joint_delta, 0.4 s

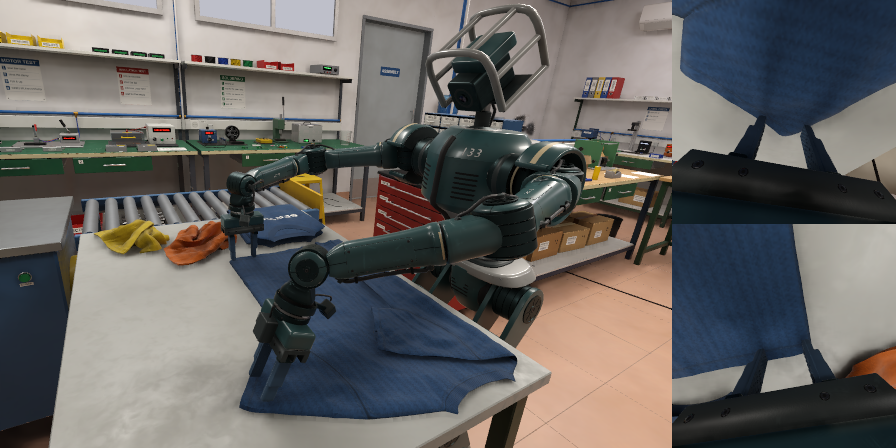R joints 77 44 -85 70 -97 84 -65, 555 -323 826, -1 -1 -100, 100 1 -1, 49. L joints 87 22 -106 56 -97 56 -141, 676 183 829, 38 -1 -93, 0 100 -1, 49. Torso joints 347. Base. Camera 839 649 1274, -49 -81 -33, -86 50 6

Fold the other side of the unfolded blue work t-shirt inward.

R497498499497499497499500 L496498500495500497498500 B500500500
